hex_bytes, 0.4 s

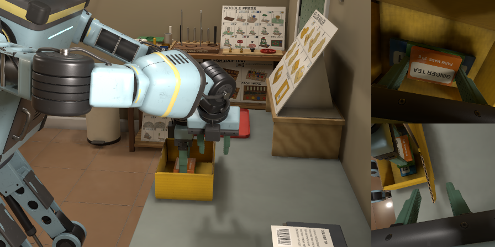R 69 443 991, 6 89 46, 99 -1 -11, 45. L 0 560 1150, -1 100 0, -9 0 -100, 79. Base. Camera 610, 0 36 93, 100 -1 0

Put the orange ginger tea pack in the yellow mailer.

7F87FB8058078067F5F488017F880180080080031D800800800
